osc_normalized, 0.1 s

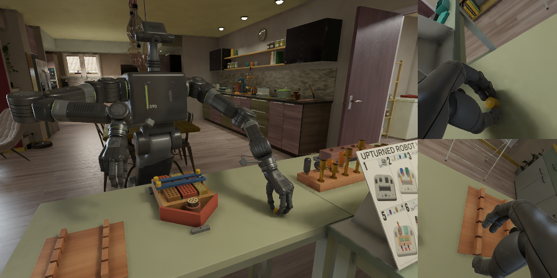R 430 -258 152, 0 -1 -100, 91 -42 0, 50, tips 15 14 124, 24 79 125, 6 79 125, -10 40 66, -22 39 59. L 652 211 17, 0 1 -100, -100 -7 0, 20, tips 15 -29 124, 24 -63 125, 6 -65 125, -10 -40 66, -21 -39 60. Base. Camera 1147 -336 462, -84 47 -26, 49 87 -1

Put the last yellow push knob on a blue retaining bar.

[0.000, 0.000, 0.000, 0.000, 0.000, 0.000, -0.05, 0.000, 0.000, 0.000, 0.000, 0.000, 0.000, 0.000, 0.000, 0.000, 0.000, 0.000, 0.000, 0.000, 0.000, 0.000, 0.000, 0.000, 0.000, 0.000, 0.000, 0.000, 0.73, 0.000, -0.006, 0.000, 0.000, 0.009, 0.000, 0.000, 0.007, 0.000, 0.000, 0.000, 0.000, 0.000, 0.000, 0.000, 0.000, 0.000, 0.000]
